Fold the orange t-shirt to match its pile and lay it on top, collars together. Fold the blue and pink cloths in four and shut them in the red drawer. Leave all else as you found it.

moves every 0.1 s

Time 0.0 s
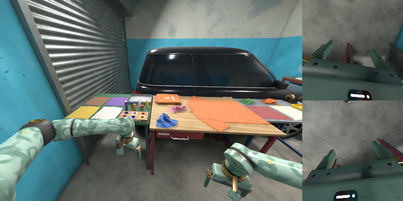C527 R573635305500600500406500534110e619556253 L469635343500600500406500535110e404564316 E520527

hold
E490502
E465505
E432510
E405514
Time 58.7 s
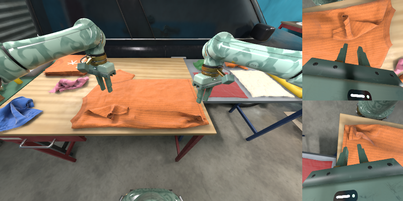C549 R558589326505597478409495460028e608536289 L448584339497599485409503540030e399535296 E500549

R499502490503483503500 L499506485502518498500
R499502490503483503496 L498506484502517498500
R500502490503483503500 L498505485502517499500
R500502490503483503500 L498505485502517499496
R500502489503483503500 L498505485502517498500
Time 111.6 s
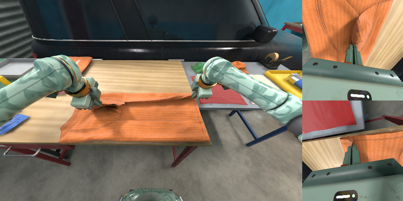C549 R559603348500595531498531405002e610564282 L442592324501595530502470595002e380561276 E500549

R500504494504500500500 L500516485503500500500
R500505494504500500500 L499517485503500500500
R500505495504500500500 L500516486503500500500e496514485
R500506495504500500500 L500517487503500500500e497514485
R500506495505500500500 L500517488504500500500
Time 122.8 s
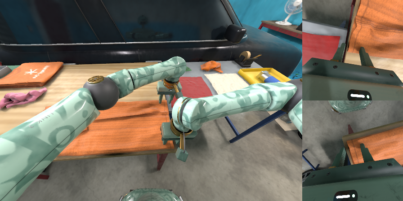C549 R520611289491600500401491494045e596549296 L520611343491600500401491494043e466550301 E500549

R500506500 L500508500
R500505499 L500506499
R500503499500500500497
L500502499
L500502500
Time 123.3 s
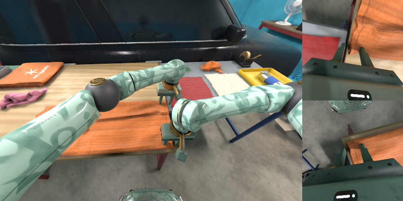C549 R520613289491600500401491494042e597550296 L520613343491600500401491495043e466552301 E500549

hold
hold
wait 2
R499501499500500499496 L499501500500500499495
R498500499500500499491 L498501499500500499490
R498500500 L497501499
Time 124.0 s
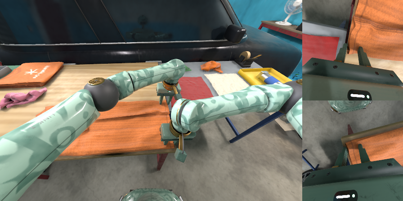C549 R519612289491600500401491494033e596550296 L519613343491600500401491495033e465552301 E500549

R498501500499500500494 L497501499499500500494
R497501499 L497501500
R497501499500500500495 L497501500500500500495
R497501499 L497501499
R497501499500500499495 L497502499500499500495
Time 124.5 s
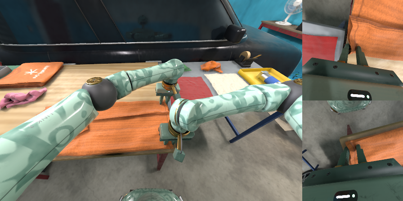C549 R518612289491600500401491494018e595550297 L518613343491600500401491495018e464552302 E500549

R497501500 L497502500
R497502500500500500494 L497502500500500500495
L496502500
R497502499500500500494 L496502500500500499493
R496502499500500500494 L495502500500500500493
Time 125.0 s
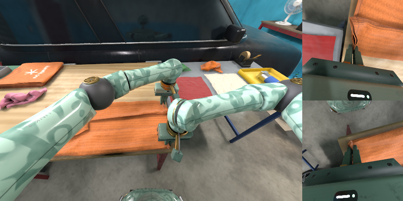C549 R516612289491600500401491494004e593550297 L517613343491600500401491494005e462552303 E500549

R495502499 L495502500500500500500
L496502500
hold
hold
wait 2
R498493500500500498500 L497492500500500499500
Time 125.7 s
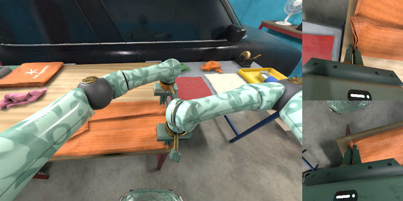C549 R515612289491600500401491494004e592550298 L516613343491600500401491494005e460552303 E500549

R497483499 L496482500500500498500
R496477499500500498500 L494476500
R496476498500500497500 L495475499500500498500
R494476498500500497500 L493474499500500497500
R491475499500500498500 L491474500
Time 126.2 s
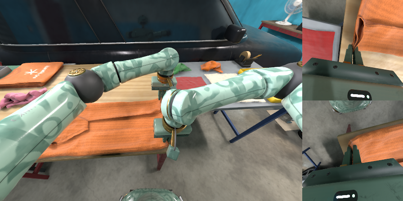C549 R513602288495600500400495494004e587539301 L513602343495600500400495494005e453546305 E500549

R490474499500500498500e487479504 L489474499500500498500
R490474499500500497500 L489474499500500498500
R489475498500500497500 L487475499500500497500
R488476498500500498500 L486476499500500497500
R487478498500500498500 L485477498500500498500
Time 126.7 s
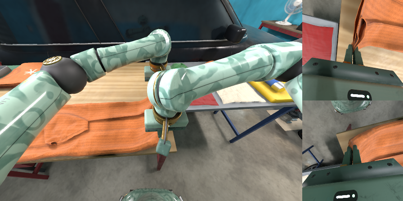C549 R508588288500600500400500494004e579526302 L507588343500600500400500494005e444539307 E500549

R486480498500500498500 L484479498500500498500
R484481499500500498500 L482480499500500498500
R483481498500500497500 L481482498500500498500
R484481498e478485498 L481482498500500498500
R485483498500500498500e481488498 L482483498500500498500
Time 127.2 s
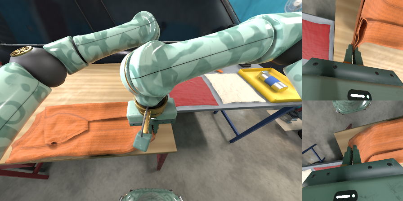C549 R500578287504600500400504494004e568517302 L498578342504600501400504494005e433534306 E500549

R491490499 L489489498500500498500
R496496499
hold
hold
hold
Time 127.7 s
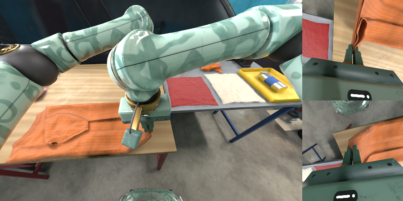C549 R497576287505600500400505494004e565515302 L495576342505600500400505494005e429533306 E500549

hold
B500501500
B500505500
B499512500
B498519500
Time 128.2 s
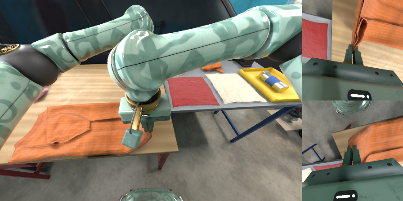C549 R497576287505600500400505494004e566515302 L495576342505600500400505494005e430533306 E500549

B498527500
B498534500
B497541500
R499500500 B496547501
B496552501
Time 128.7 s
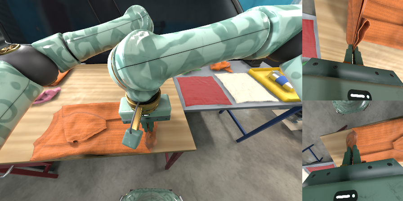C549 R497576287505600500400505494004e568515302 L495576342505600500400505494005e432533306 E500549

B496556501
B495559500
B495562500
B495563501
B495565501
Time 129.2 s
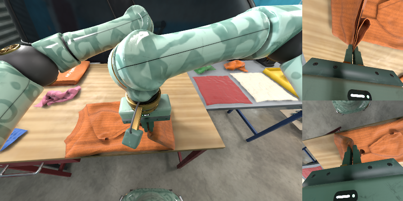C549 R497576287505600500400505494004e569515302 L495576342505600500400505494005e433533306 E500549

B495565501
B495563500
L500499500 B495561501
B496558501
B496554501
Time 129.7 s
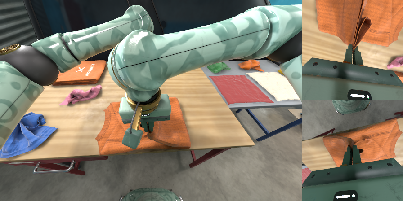C549 R497576287505600500400505494004e569515302 L495576342505600500400505494005e432533306 E500549

B496549500
B496544500
B497538500
B498532501
B498525500
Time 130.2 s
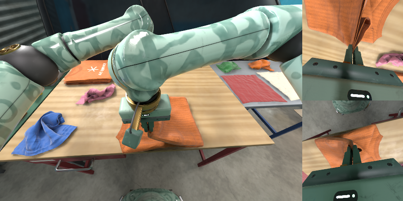C549 R497576287505600500400505494004e567515302 L495576342505600500400505494005e431533306 E500549

B499517500
B499509500
hold
hold
hold
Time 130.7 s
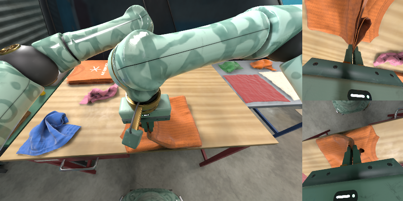C549 R497576287505600500400505494004e565515302 L495576342505600500400505494005e429533306 E500549

hold
hold
hold
hold
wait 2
R495505499500500498500 L495505499500500498500
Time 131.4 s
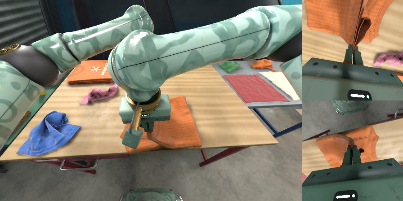C549 R497576287505600500400505494004e565515302 L495576342506600500400506495005e429533306 E500549

R491510499500500496500 L490510499500500496500
R487512499501500495500 L487512499500500495500
R488512499501501495500 L487512498501500495500
R489513498501501495500 L488513498501501495500
R489514498501500495500 L489514498500501495500
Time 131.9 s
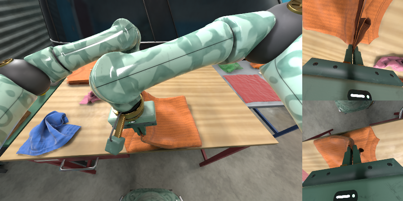C549 R491583287514599501401514495004e554516302 L488583342514599501401514495005e420540305 E500549

R488515498500500495500 L489516499500500495500
R489517498500500495500 L489517499500500495500
R489518498501500495500 L489518498500500495500
R489519499501500495500e478514499 L489518498501500495500
R490519499500500495500 L489518499501500494500
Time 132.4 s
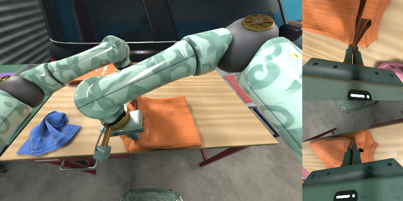C549 R485593286524597501403524495004e542520301 L483592341523597501403524496005e411549301 E500549

R491518499500500495500 L490519499500500494500
R492517499501500495500 L492518499500500495500
R493517498501500495500 L493517499501500495500
R494517499501500495500 L494516499501500495500
R494516499500500496500 L494516499500500495500
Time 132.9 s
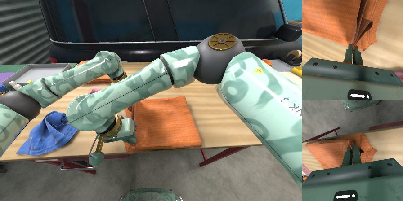C549 R481602286533594502406533496004e531526299 L479602341533594502406533496005e404558296 E500549

R495516499500499496500 L494516499500500496500
R495515499501499496500 L495515499501500496500
R497509499501500497500 L497509499
R499503499 L499503500500499499500
hold
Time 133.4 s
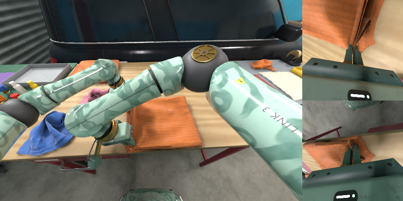C549 R480607286538592502408538495004e526530297 L477607341537593502407537496005e401563293 E500549

hold
hold
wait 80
R498502500500500498500 L498502499500500498500
R496504499500500497500e490507496 L496504499500500496500
R496504499500500497500e493509497 L496504499
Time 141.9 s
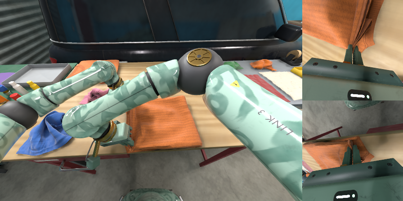C549 R479608286540592502409540495004e524531297 L476608341540591502409540495005e400564292 E500549

R498503500500500499519e498508500 L498502499500500499519
R498501499e500508501 L498501499
R496498499500500501523e500509501 L495499499500500500512
R491493499500500502500e500506500 L490492499
R489487499500500504506e502502501 L487486498501501501506
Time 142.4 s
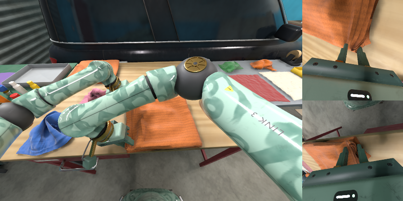C549 R476607286539592502408539495034e523535297 L473607341540591502409541495034e398564291 E500549

R489479500500500508500e509495504 L485479499500500506500
R494472502500499512506 L486472499499500511506
R506469504498496514500 L492465500500504514500
R518470506497493514503 L498464501501507514503
R522476508498493511500 L503472503501508512500
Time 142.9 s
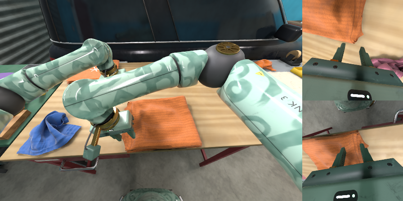C549 R478593288517598501402517488042e536531302 L468592341522598501402521502043e399551295 E500549

R521483508498494508503 L505481503501507509503
R519487507499494505500e532504507 L505486503500506508500
R520489508499493505500 L505487503500506507500
R524493514498489504500 L506491503500511505500
R527496520498485502500 L505496503500515502500e511502505
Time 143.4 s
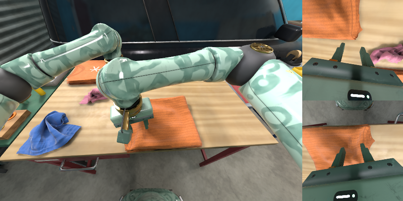C549 R489587294507600500404507473045e555533305 L471585343510600500402510518046e407543300 E500549

R529498522498483501500 L504499503500517501500e510506504
R529498522498483501503 L504499503500517501503
R530497522498483502500 L505498503500517502500
R530497523498483502504 L505498503500518502500
R530498523498483501500e530515495 L504498504500518501500
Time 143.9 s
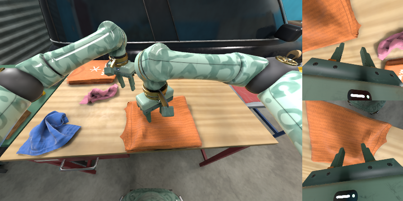C549 R505586306504600499417502444049e574539304 L473585345507600497412508548049e413544302 E500549

R529498523499483501500 L504499504500517501500
R529498523499483501500 L503499504500517502500
R529497523499483502500 L504498503501517502503
R530497522498483502500 L504498503501517501500
R530497522498483501503 L504499503500517501500
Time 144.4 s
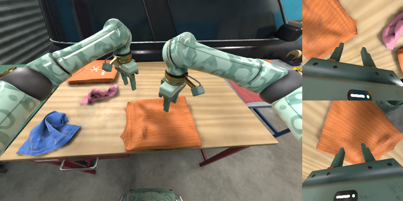C549 R521585318501600496438498421049e587546300 L475584347503600495431506572052e418545304 E500549

R529498523499482501500e516512492 L504499503500517502500
R528498524499482502500 L504499503500517502500
R523500526498483501500e507505496 L503500503499518500500
R517502530498483501500e500501500 L503502502499518499500
R513503532499482501500e496499502 L502504502499517499500
